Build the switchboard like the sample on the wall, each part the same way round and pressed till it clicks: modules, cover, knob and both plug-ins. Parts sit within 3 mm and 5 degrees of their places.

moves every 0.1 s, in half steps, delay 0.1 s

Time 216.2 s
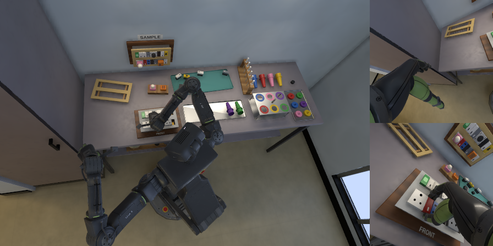C564 R483830403500600499478501598044t515516624i523575625m507575625r490543556l478542551e538753430 L421770328501600500563500422096t515512623i521394624m504394625r487393622l472396602e444756241

R504450509i500509500m500509500r500496504l501497503
R513444540500502500500t500496500i500504500m500503500r500499505l500499504
R524458580501506498500t500502501r500499503l500499503
R530478608501506498500r500501504l501499505
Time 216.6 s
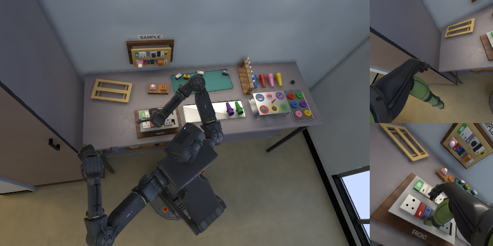C564 R485821408500600499479501598060t515508624i523583626m507583625r490541560l478540554e544749430 L421770327501600500563500422096t515512623i521394624m504394625r487393622l472396602e444756241

R533494619500506500500i500499500
R535502619500508500500t500501500r500501503l501500504e580520528
R535502619503508499500r500500502l500500502e572520522
R536502618503508499500e565522518
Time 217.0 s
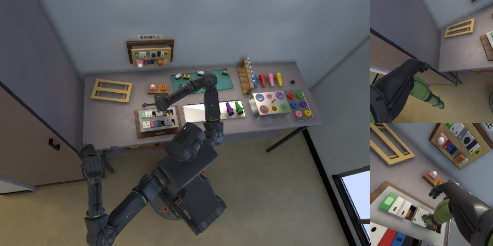C564 R492820434501600498484502599056t515511625i523582626m507582625r490542564l479539559e562752438 L421770328500600500563500422096t515512623i521394624m504394625r487393622l472396602e444756241

R536502618500508500500r500499501e560526515
R535504619500508500500r500499501e553524512
R535504619503508499500e541522508
R535508615503506499500e530522507
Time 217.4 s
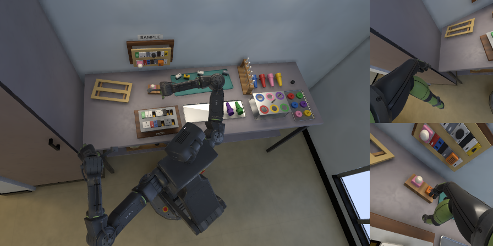C564 R499821459501600498490502599055t515511625i523582626m507582625r490541566l478539559e575758441 L421770328501600500563500422096t515512623i521394624m504394625r487393622l472396602e444756241

R531516606502506501500e523524508
R522532570502506501500
R512542533
R503530511
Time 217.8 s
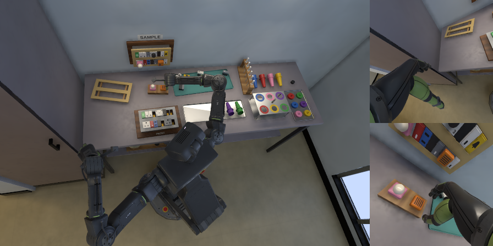C564 R504827478502600499494501600055t515511625i523582626m507582625r490541566l478539559e580763443 L421770328500600500563500422096t515512623i521394624m504394625r487393622l472396602e444756241

hold
hold
hold
hold
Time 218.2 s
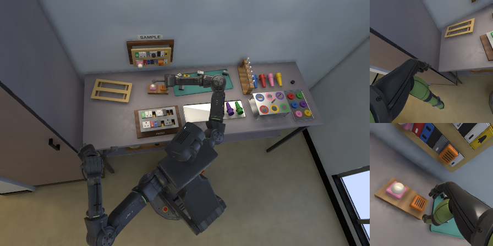C564 R504829479501600499494501600055t515511625i523582626m507582625r490541566l478539559e580765444 L421770328501600500563500422096t515512623i521394624m504394625r487393622l472396602e444756241

hold
hold
hold
R501498498
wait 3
R518482505500502509500t500499500i500501500m500501500
R536464509499504520500
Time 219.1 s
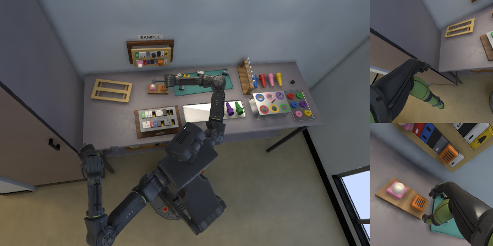C564 R504829478501600499494501600055t515511625i523582626m507582625r490541566l478539559e580765443 L421770328500600500563500422096t515512623i521394624m504394625r487393622l472396602e444756241

R560462515500506531500
R577468517499508540500
R585480519499510545500
R584490521500510547500
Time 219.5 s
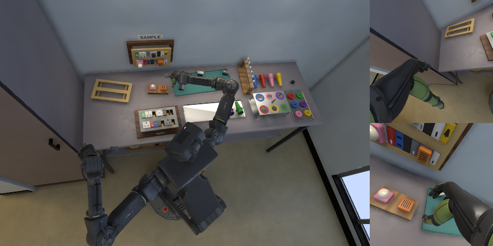C564 R516822482476597500499500600057t515511625i523583626m507583625r490541566l478539559e600769440 L421770328501600500563500422096t515512623i521394624m504394625r487393622l472396602e444756241

R581504522501510546500
R574518518503510542500
R552532513502508530500
R528542508501504516500
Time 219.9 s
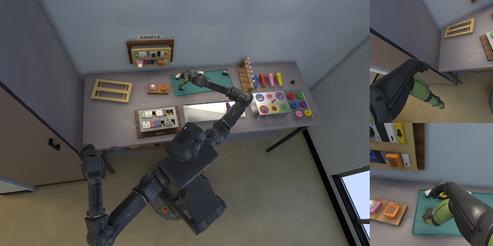C564 R532823486446584504507500600057t515511625i523583626m507583625r490541566l478539559e624782429 L421770328500600500563500422096t515512623i521394624m504394625r487393622l472396602e444756241

R507530504
hold
R500500500500500500500
hold
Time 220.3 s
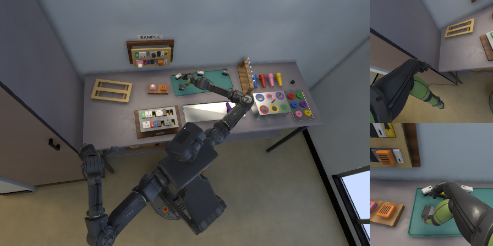C564 R533828487442582504508500600057t515511625i523583626m507583625r490541566l478539559e628786426 L421770328500600500563500422096t515512623i521394624m504394625r487393622l472396602e444756241

hold
hold
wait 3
R497500501
hold
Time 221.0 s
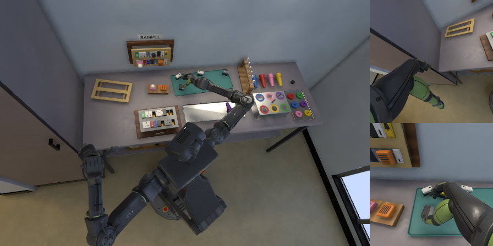C564 R534828487442582504508500600057t515511625i523583626m507583625r490541566l478539559e628786426 L421770328500600500563500422096t515512623i521394624m504394625r487393622l472396602e444756241

hold
hold
R499514493504502500500
R498528487508502502500
R497536489
